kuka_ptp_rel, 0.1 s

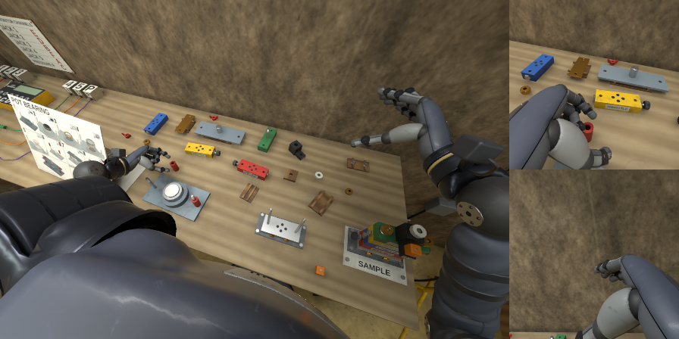R joints 25 22 -18 141 28 -70 63, 478 -51 413, 36 77 -53, 89 -11 43, 96, tips 15 -12 123, 21 106 124, 4 106 125, -13 107 122, -28 104 102. L joints -41 27 46 108 81 -47 9, 325 498 103, 40 -52 -75, -80 -61 -1, 29, tips 15 -16 125, 15 -77 126, 6 -43 74, -10 -40 66, -21 -39 60. Torso joints 799. Base. Camera 112 31 677, 48 24 -84, 44 -90 0

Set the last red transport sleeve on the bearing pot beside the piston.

R: PTP_REL {A1 -0.03, A2 0.03, A3 0.04, A4 0.06, A5 0.03, A6 -0.01, A7 0.01}
L: PTP_REL {A1 1.39, A2 -1.08, A3 -0.57, A4 -1.41, A5 -2.57, A6 1.76, A7 2.64}
L: GRIP(29.1)
